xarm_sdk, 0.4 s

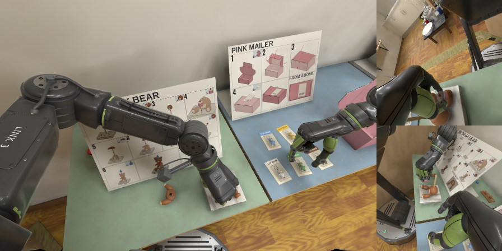R 320 -325 164, -41 10 -91, 26 97 0, 28, tips 15 17 125, 15 77 125, 7 43 74, -10 41 66, -21 39 59. L 255 -83 80, 14 -9 -99, 80 60 6, 8, tips 15 -31 124, 15 -62 125, 7 -45 63, -10 -42 56, -22 -42 51. Base. Head 0 53. Camera 97 -3 627, 60 0 -80, 0 -100 0
right.set_servo_cartesian([319.8, -325.4, 163.6, -179.7, -25.0, 165.0])
right.set_gripper_position(246)
right.move_thumb(14.6, 17.3, 124.7)
right.move_index(14.9, 76.6, 125.4)
right.move_middle(6.6, 43.4, 74.4)
right.move_ring(-9.8, 40.6, 66.2)
right.move_little(-21.5, 39.3, 59.4)
left.set_servo_cartesian([254.8, -82.6, 80.5, 176.3, 8.9, 126.6])
left.set_gripper_position(69)
left.move_thumb(15.1, -31.1, 123.9)
left.move_index(15.4, -62.4, 124.8)
left.move_middle(6.7, -45.3, 63.1)
left.move_ring(-10.4, -41.9, 56.0)
left.move_little(-22.0, -41.7, 50.6)
base.move(0.0, 0.0, 0.0)
head.move(0.0, 53.2)

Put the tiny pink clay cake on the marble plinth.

right.set_servo_cartesian([319.7, -325.3, 163.8, -179.8, -25.0, 165.0])
right.set_gripper_position(248)
right.move_thumb(14.7, 17.1, 124.7)
right.move_index(14.6, 77.2, 125.3)
right.move_middle(6.6, 43.4, 74.5)
right.move_ring(-9.8, 40.6, 66.3)
right.move_little(-21.3, 39.3, 59.4)
left.set_servo_cartesian([253.8, -127.6, 52.1, 176.6, 9.2, 126.6])
left.set_gripper_position(0)
left.move_thumb(16.2, -42.3, 120.4)
left.move_index(16.7, -51.0, 121.6)
left.move_middle(6.6, -44.5, 63.8)
left.move_ring(-10.6, -42.1, 55.9)
left.move_little(-21.3, -40.9, 51.0)
